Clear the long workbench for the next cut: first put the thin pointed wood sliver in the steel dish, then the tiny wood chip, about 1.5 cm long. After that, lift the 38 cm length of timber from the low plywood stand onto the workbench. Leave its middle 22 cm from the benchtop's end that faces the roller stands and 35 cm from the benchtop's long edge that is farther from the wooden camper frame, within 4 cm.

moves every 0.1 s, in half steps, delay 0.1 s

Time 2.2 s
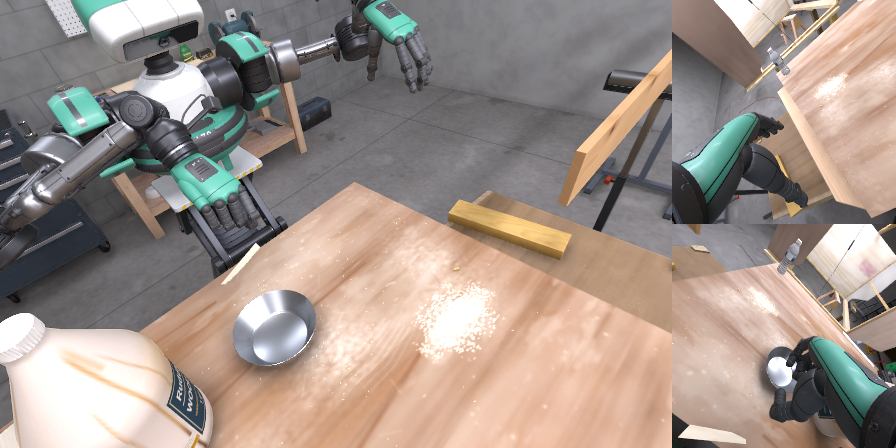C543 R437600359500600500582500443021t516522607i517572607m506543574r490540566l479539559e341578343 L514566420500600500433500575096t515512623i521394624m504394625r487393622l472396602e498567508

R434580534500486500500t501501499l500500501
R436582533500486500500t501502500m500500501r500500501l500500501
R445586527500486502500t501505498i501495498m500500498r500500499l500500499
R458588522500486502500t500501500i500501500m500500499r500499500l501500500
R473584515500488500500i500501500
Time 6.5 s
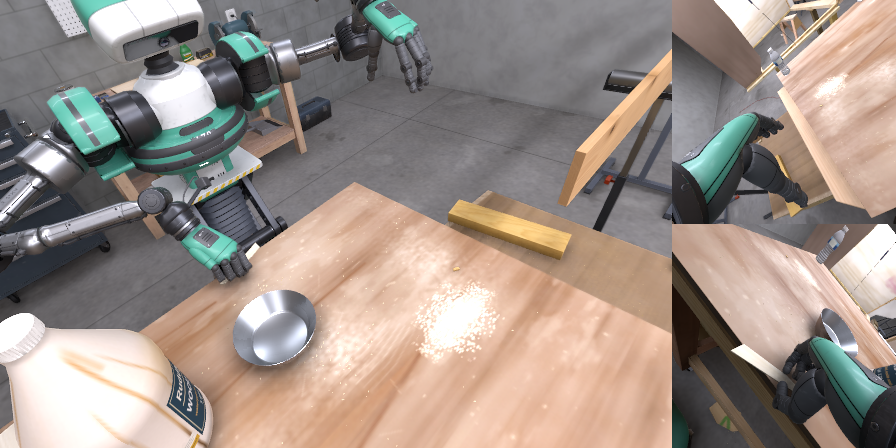C543 R421639368500600500591500458004t517532607i518559608m506543574r490540566l479539559e317588350 L514566421500600500433500575096t515512623i521394624m504394625r487393622l472396602e498567508

Rt501504498i501495498m500500497r500500497
Rm500500497r500500497l501500497
Rm500500497r500500497
Rm500500497r500500497l501501498
R500496500m500500497r500500497l500501498
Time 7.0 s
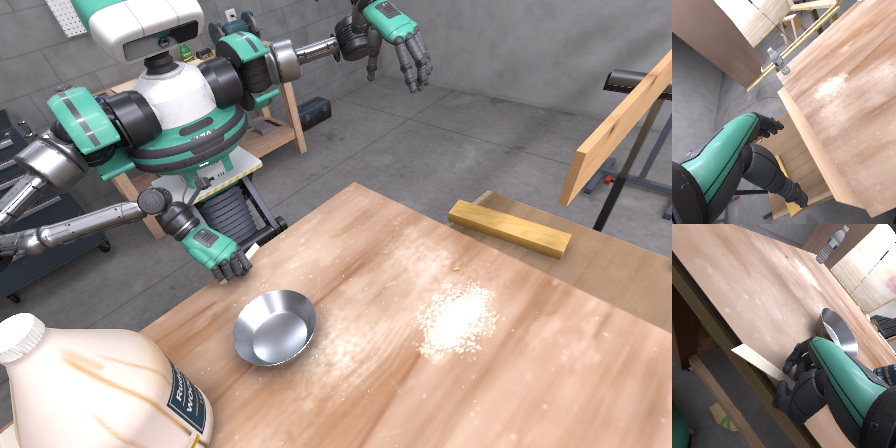C543 R421639368500600500591500458004t518532607i519559608m506543568r490540561l479539555e317588350 L514566421500600500433500575096t515512623i521394624m504394625r487393622l472396602e498567508

R500486500
R500470500500502500500m500501498r500501498l500501498
R500450500
R503432497498504500500
R509416488495506503500m500501499r499501499l500501499
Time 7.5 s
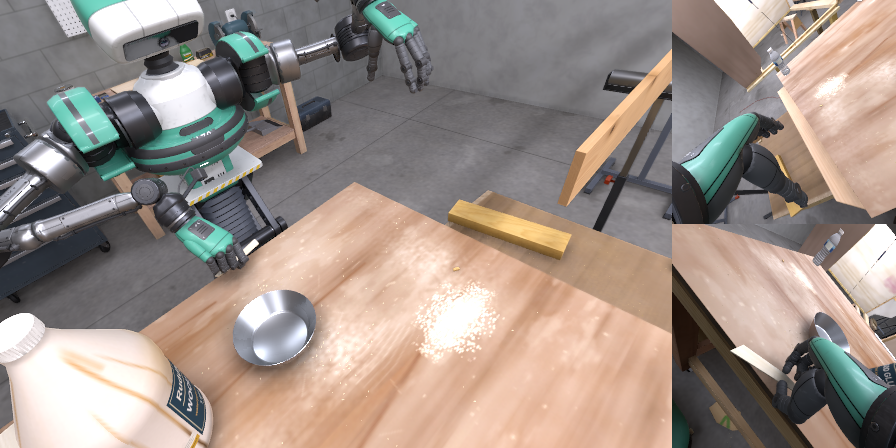C543 R421632368500600500590500457004t518532607i518559608m506544566r490541558l479541553e317587349 L514566420500600500433500575096t515512623i521394624m504394625r487393622l472396602e498567508

R519416469491510506500
R535438438490512509500
R548466415490512509500
R553486401489512507500
R554496397487512507500
